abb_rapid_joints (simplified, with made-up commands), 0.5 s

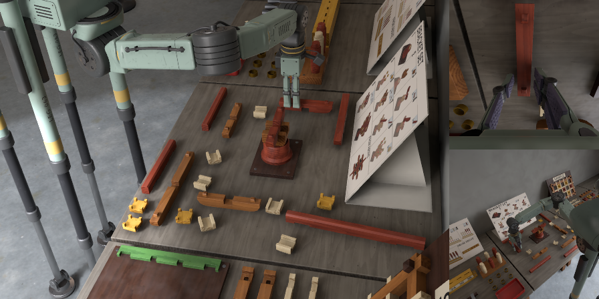R joints 8 104 -100 106 -80 76 80, 577 340 39, 0 0 -100, 27 -96 0, 38. Torso joints 586. Base. Camera 1211 -899 939, -46 64 -61, 84 53 -8
MoveAbsJ [7.8,103.6,-100.4,106.3,-79.7,76.5,80.1], v10, fine, tool0;
g_MoveTo 38.3;
Set_torso [586.2];
Set_base [0.0,0.0,0.0];

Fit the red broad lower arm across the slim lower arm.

MoveAbsJ [7.6,103.2,-100.8,106.2,-80.1,76.1,80.2], v10, fine, tool0;
g_MoveTo 0.3;
